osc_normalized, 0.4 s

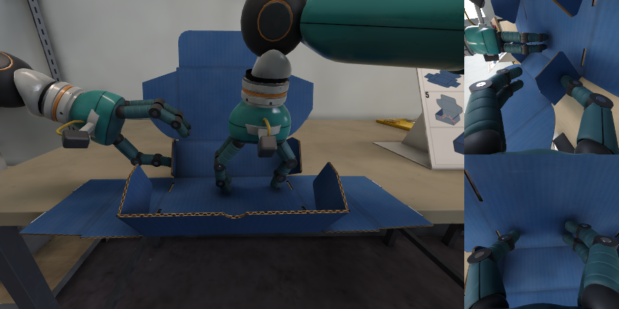R 488 -35 801, 21 5 -98, -5 100 4, 71, tips 0 -44 145, 12 45 146, -12 42 146. L 513 106 861, 20 -86 -46, 18 50 -85, 61, tips 0 40 145, 12 -38 147, -12 -38 147. Base. Head 0 22. Camera 190 0 972, 93 0 -37, 0 -100 0

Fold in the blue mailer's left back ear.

[0.000, 0.000, 0.000, 0.000, 0.000, 0.000, -0.21, 0.000, 0.000, 0.000, 0.000, -0.009, 0.005, 0.000, 0.000, 0.000, 0.092, -0.230, -0.079, 0.013, -0.071, 0.091, 0.05, 0.000, 0.000, 0.000, 0.000, 0.000, 0.000, 0.000, 0.000, 0.000, 0.000, 0.000, 0.000, 0.000, 0.000]
